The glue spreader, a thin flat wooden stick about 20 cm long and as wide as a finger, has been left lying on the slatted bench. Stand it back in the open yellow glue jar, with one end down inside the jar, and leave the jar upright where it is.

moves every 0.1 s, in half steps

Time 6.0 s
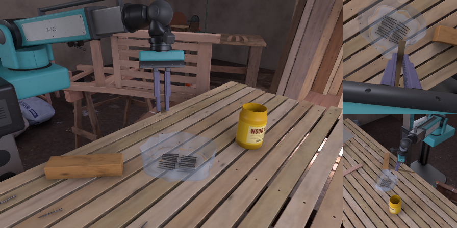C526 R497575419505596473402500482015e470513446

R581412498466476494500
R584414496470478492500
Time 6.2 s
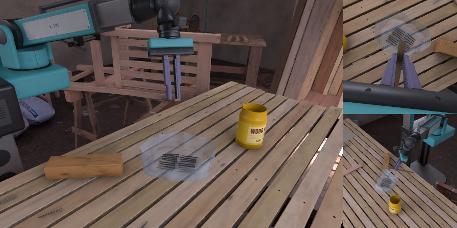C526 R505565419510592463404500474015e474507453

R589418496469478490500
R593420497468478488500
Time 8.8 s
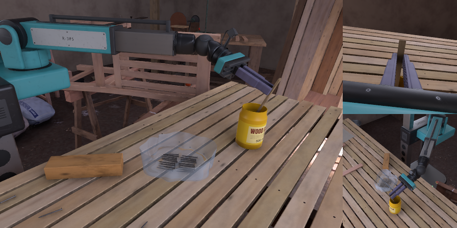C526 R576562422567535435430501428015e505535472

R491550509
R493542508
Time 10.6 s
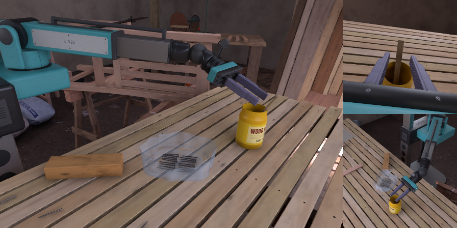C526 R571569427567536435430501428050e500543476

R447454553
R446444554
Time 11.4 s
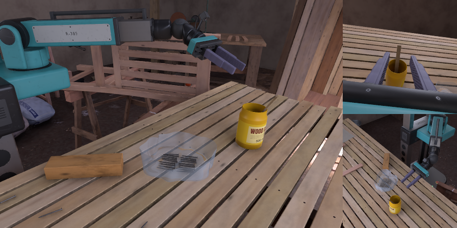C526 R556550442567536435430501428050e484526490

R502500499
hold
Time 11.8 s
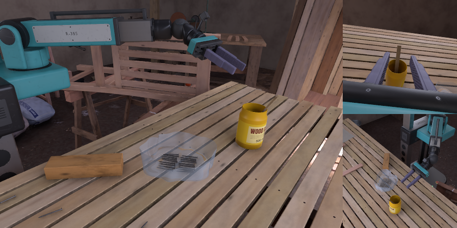C526 R556550442567536435430501428050e484526490

hold
hold
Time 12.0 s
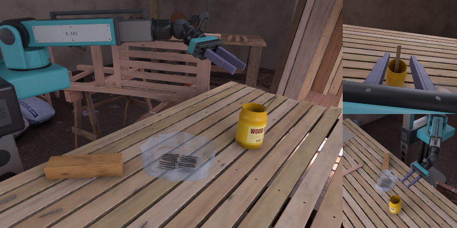C526 R556550442567536435430501428050e484526490

hold
hold
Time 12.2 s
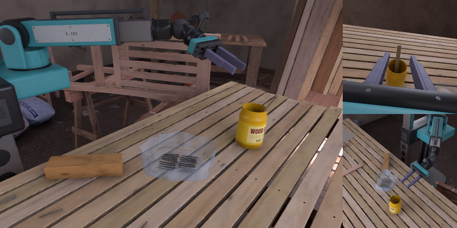C526 R556550442567536435430501428050e484526490

hold
hold
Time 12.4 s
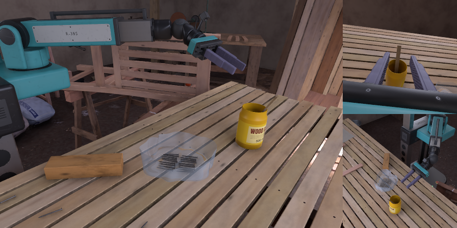C526 R556550442567536435430501428050e484526490

hold
hold
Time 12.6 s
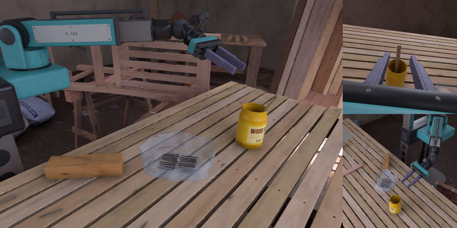C526 R556550442567536435430501428050e484526490

hold
hold
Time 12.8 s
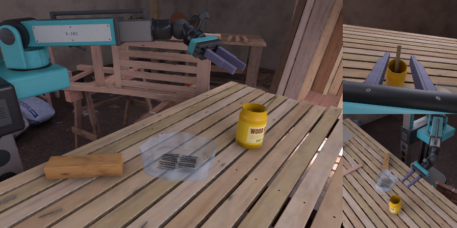C526 R556550442567536435430501428050e484526490

done
